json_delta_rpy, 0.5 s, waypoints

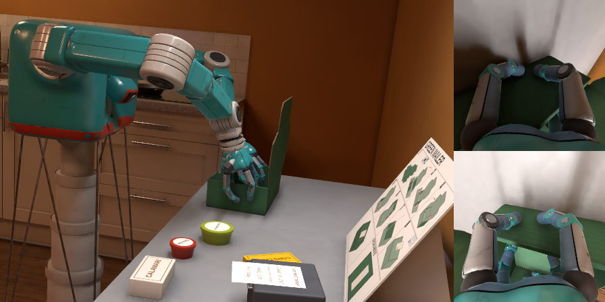R 506 -150 47, 31 7 -95, -60 78 -14, 43, tips 0 -24 123, 23 0 123, 0 33 124, -25 0 124. L 538 82 24, 59 -22 -78, 69 63 35, 22, tips 0 18 122, 18 0 122, 0 -18 121, -18 0 121. Base. Camera 547 -1447 433, -7 98 -21, 99 9 9

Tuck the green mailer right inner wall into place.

{"right": {"position": {"x": 8.6, "y": -2.7, "z": -1.5}, "rotation": {"roll": -4.4, "pitch": -15.0, "yaw": -1.0}, "grip": 0.29, "thumb": {"thumb_x": 0.0, "thumb_y": 7.6, "thumb_z": 1.0}, "index": {"index_x": -8.7, "index_y": 0.0, "index_z": 0.1}, "middle": {"middle_x": 0.0, "middle_y": 0.0, "middle_z": -0.3}, "ring": {"ring_x": -0.7, "ring_y": 0.0, "ring_z": -0.4}}, "left": {"position": {"x": -0.4, "y": 4.0, "z": -19.7}, "rotation": {"roll": -0.5, "pitch": -2.2, "yaw": -0.2}, "grip": 0.17, "thumb": {"thumb_x": 0.0, "thumb_y": -1.0, "thumb_z": -0.6}, "index": {"index_x": -2.7, "index_y": 0.0, "index_z": -1.4}, "middle": {"middle_x": 0.0, "middle_y": -0.1, "middle_z": 0.0}, "ring": {"ring_x": 0.5, "ring_y": 0.0, "ring_z": 0.1}}, "base": {"forward": 0.2, "left": 0.0, "turn_left": 0.0}}
